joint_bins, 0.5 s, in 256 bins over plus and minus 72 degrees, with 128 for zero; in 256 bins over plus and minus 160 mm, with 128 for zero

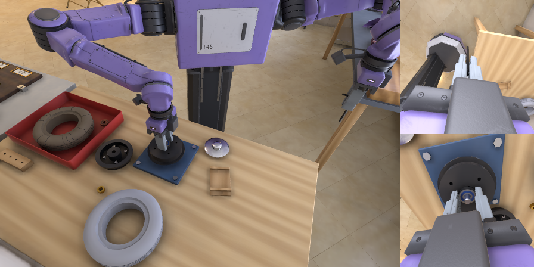R joints 106 68 62 130 -67 -91 29, 388 -237 84, 1 0 -100, 85 -52 1, 31. L joints 137 67 52 116 -38 -108 133, 440 300 227, 0 0 -100, 83 -56 0, 8. Torso joints 713. Base. Camera 872 -207 637, -67 12 -73, 15 99 2

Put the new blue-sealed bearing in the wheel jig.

132 126 121 128 126 132 223 56 128 128 128 128 128 128 128 0 129 128 128 128
